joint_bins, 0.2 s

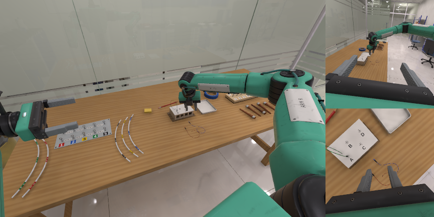R joints 95 62 -109 87 -105 80 69, 630 -527 132, 7 -31 -95, -66 -72 19, 40. L joints 40 10 -12 103 97 -82 134, 577 22 366, -5 -100 -7, -99 6 -10, 110. Torso joints 650. Camera 131 -45 654, 68 -40 -61, -50 -86 0

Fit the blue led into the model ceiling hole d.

124 133 135 115 154 122 91 92 128 128 128 128 128 128 128 255 128
